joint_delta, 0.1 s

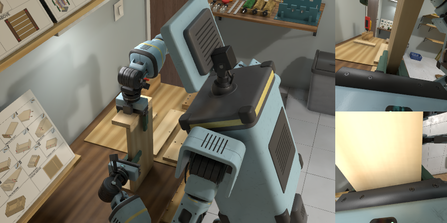R joints 140 8 -102 95 -63 80 -8, 419 30 274, 0 0 -100, -100 -1 0, 90. L joints 30 26 -14 115 -70 67 -66, 391 72 174, 0 -100 1, -100 0 0, 18. Torso joints 438. Base. Camera -205 1207 1281, 31 -75 -58, -92 -38 0

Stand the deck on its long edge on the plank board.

R487496486508481481509500 L500499502497503501499482 T499 B500500500
